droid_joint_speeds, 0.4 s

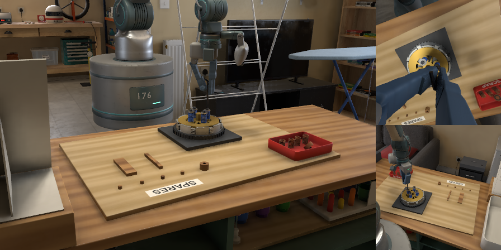R joints -9 29 120 0 30 48, 485 70 159, 1 0 -100, 63 78 0, 4. Torso joints 249. Base. Camera 1462 -563 431, -82 47 -32, 49 87 1

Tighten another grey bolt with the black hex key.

[-0.01, 0.00, -0.01, -0.01, 0.00, 0.40, 1.00, 0.000, 0.000, 0.000, 0.000]
